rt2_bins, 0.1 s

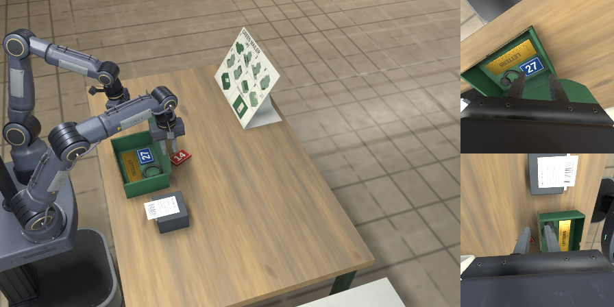R 540 -170 252, 0 0 -100, -100 3 0, 26. L 440 116 188, 11 -4 -99, 58 82 3, 43. Base. Camera 294 -1240 1350, 29 64 -72, 92 -38 3

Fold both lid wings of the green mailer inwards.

0 128 128 128 128 128 128 196 138 137 138 130 131 96 195 128 128 128
